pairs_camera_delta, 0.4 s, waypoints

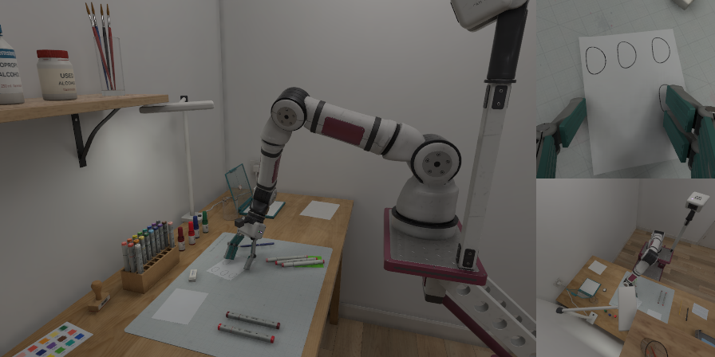R -102 282 1172, -37 93 -5, -74 -26 63, 76. Camera 1384, 0 -96 -29

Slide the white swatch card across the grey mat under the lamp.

position x=-3 y=-2 z=+8 rotation rx=+0.0 ry=+0.1 rz=+0.1 grip=-1
